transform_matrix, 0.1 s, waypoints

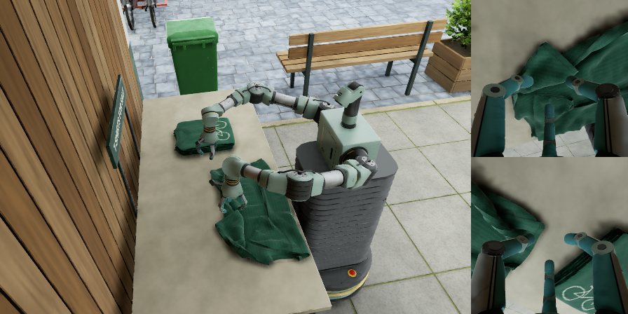R 649 -240 928, 12 1 -99, 25 -97 2, 55, tips 0 -36 146, 31 18 146, -30 17 146. L 592 162 948, 8 0 -100, 5 -100 0, 60, tips 0 38 146, 33 -19 146, -32 -19 146. Base. Camera 700 1183 2117, -10 -75 -65, -99 17 -4
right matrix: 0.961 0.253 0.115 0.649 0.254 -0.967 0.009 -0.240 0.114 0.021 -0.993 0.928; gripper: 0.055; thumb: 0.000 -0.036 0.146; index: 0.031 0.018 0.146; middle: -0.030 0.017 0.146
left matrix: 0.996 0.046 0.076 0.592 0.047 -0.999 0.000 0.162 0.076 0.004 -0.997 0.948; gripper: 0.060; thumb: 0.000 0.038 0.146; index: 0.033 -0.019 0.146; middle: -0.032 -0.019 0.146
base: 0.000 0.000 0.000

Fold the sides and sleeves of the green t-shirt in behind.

right matrix: 0.876 0.475 0.078 0.646 0.476 -0.880 0.016 -0.234 0.076 0.023 -0.997 0.916; gripper: 0.056; thumb: 0.000 -0.037 0.147; index: 0.032 0.019 0.147; middle: -0.031 0.018 0.146
left matrix: 0.986 -0.157 0.051 0.583 -0.157 -0.988 -0.008 0.143 0.052 0.000 -0.999 0.933; gripper: 0.054; thumb: 0.000 0.035 0.146; index: 0.029 -0.017 0.146; middle: -0.030 -0.017 0.146
base: 0.001 0.000 0.000
